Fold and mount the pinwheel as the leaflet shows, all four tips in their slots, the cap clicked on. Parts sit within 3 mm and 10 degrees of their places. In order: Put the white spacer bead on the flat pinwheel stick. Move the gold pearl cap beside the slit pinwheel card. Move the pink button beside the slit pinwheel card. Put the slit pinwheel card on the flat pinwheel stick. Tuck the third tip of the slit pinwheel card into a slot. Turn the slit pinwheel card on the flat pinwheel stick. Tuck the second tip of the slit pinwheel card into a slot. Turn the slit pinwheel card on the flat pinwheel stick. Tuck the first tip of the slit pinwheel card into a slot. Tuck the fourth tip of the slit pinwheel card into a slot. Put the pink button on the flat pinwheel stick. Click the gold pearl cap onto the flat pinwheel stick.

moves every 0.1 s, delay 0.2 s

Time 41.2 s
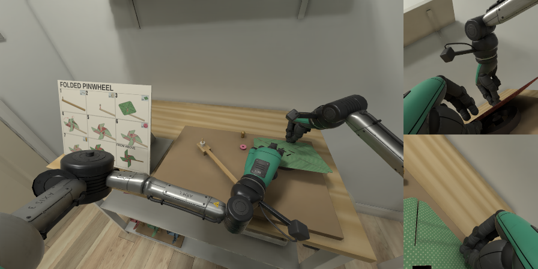C539 R576599354500600501502499600000t515547622i524551625m505548624r490543556l478542551e596570249 L547590323550563559469577444003t516461624i521443622m504444621r490460566l478461559e432566299 E517526

Lt499496498
Lt498499499m501507496
Lt497501499m500505497
Lt497501499i499504498m500504498
Li499502499
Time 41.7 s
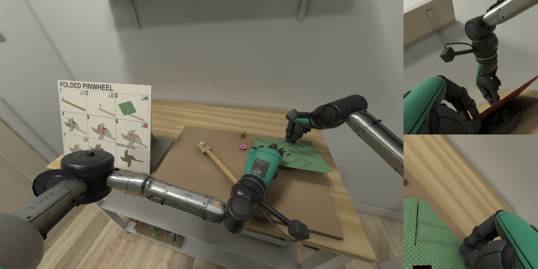C539 R576599354500600501502499600000t515548622i524551625m505548624r490543556l478542551e596570249 L547590323550563559469577444000t515461624i522448620m505448618r490460566l478461559e432566299 E517526

hold
R501496499
R501486499 Lt501496501i500503499m500503499
R500472500 Li500504498m500504498
R500460500e504482508 Lt502497501i500504497m500504497
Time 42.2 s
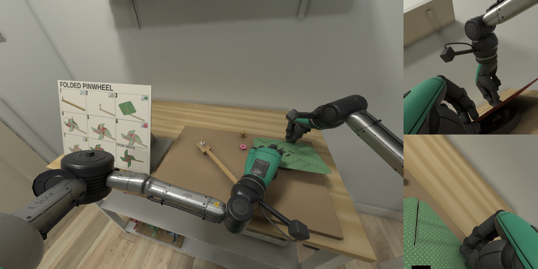C539 R576598354500600500502500600000t515547622i524551625m505548624r490543556l478542551e596569249 L547590323550563559469577444000t513464624i521450619m505451616r490460566l478461559e432566299 E517526

R499454500 L499497500502500500500t503492499i500505497
R500453500 L499493499507500498500t503489498i500504498
R499460500 L499487499512500496500t503486496
R500469501 L500482499516500495500e502499501
R500481500t502509497i498491497m500495497r500500498l500500499 L500481499515500495500e502497502
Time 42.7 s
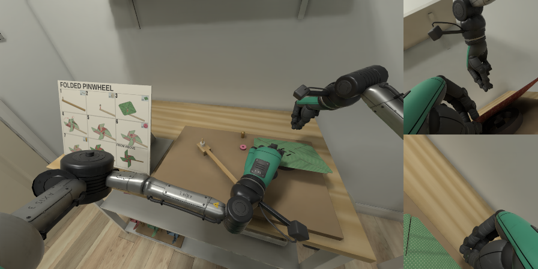C539 R576579354500600501502499600000t515547622i524551625m505548624r490543556l478542551e597561254 L547588323551559563470581449000t515463626i522451618m505451616r490460566l478461559e432567299 E517526

Rt500500499i499496499m500499500r500501498l500501498 L500485498512501496500e502498502
Rt499496501i500498500m500501501r500500499l501500500 L500492499508501498500
Rr500499502l501499502 L500496500
Rr500498504l501498504 L500498500
Rt499498500
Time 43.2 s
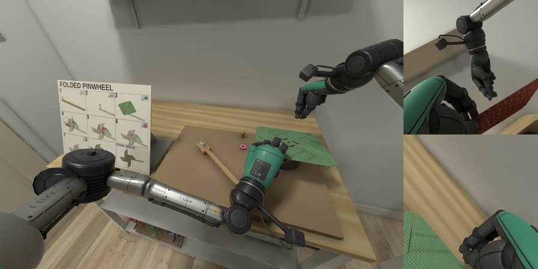C539 R576572354500600500502500600000t515545622i525551626m505549625r490544555l478542550e597559255 L547580322555541573475591467000t515462625i522451618m505452616r490460566l478461559e432566300 E517526

Rm500501500r500499503l501499502
R500500500i500499500l501500501 L498500500
Rt499493501i502507502m500506501r500500502l500500502 L490500502
Rt499483501i502513501m500515501r500498503l500500503 L480500504
Rt499478502i500515500m500520502r500498504l500500503 L468501507e469491495
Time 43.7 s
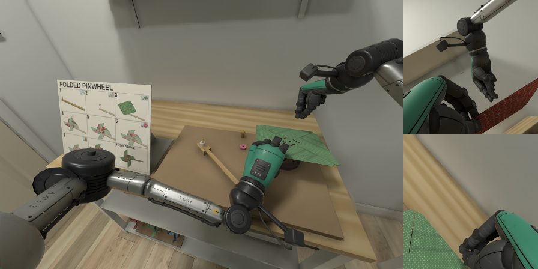C539 R576572354500600500502500600000t515544622i525551626m505549625r490542560l479540554e597559255 L546580322555541573475591467000t515462625i522451618m505452616r490460566l478461559e431565299 E517526

Ri500516500m500517501l500500503 L460501509500500499500e462487493
Ri499511499m501510500r500500502 L455500510501500499500e457485489
R499500499i499506499r500500502 L455500510e456485485
R493498492502498500500m501501499 L453500510502501500500e455484481
R485496484506495501500l501499501 L452500510503502500500e456482478
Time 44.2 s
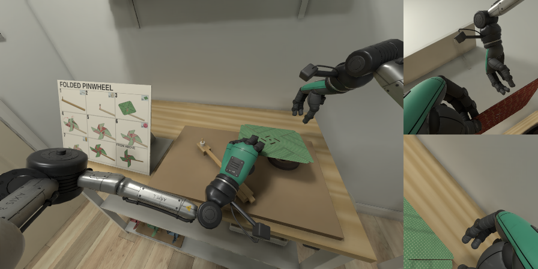C539 R576572354500600500502500600034t514522624i525571626m505572626r490540564l478540558e597559255 L529580326555541573475591468000t515462625i522451618m505452616r490460566l478461559e412560295 E517526

R475494473510492501500t501501500i499499499m500499499r500501501 L452501510504502500500e457482474
R468492466512490502500i499499500 L452499511504502499500e461482472
R463491461513489502500 L453500510503502499500e465482471
R461493461514489502500 L454501510503502499500
R460492463514489503500 L458502510
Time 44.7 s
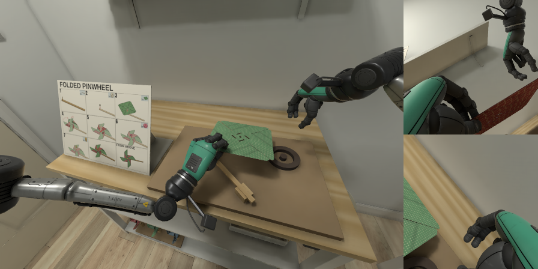C539 R565569343498599514491485599034t515522624i524571625m506571625r490540566l479539559e603567244 L505580332558537573475593473000t516462625i522451618m505452616r490460566l478461559e391551282 E517526

R458496465513489503500 L460505509502501500500
R456498469513491503500 L463505508501500500500
R454501473513492504500 L466505508
R454503477513493505500 L472504507
R454504480512493505500 L479503505
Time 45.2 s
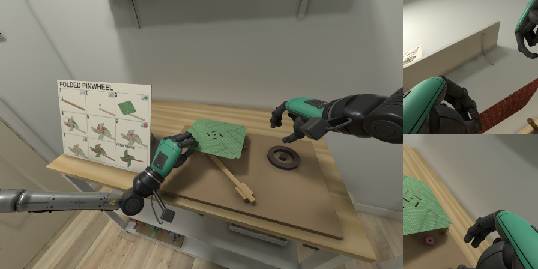C539 R546567328491593535477464590034t515522624i524571626m506571625r490540566l479539559e605573234 L486582335559534573474594476000t516462625i522451618m505452616r490460566l478461559e382545271 E517526

R453505482512493504500 L489502502
R452506483512494504500e483521493 L496501501
R454507483511494504500
R458506484510495504500
R467504487508496503500
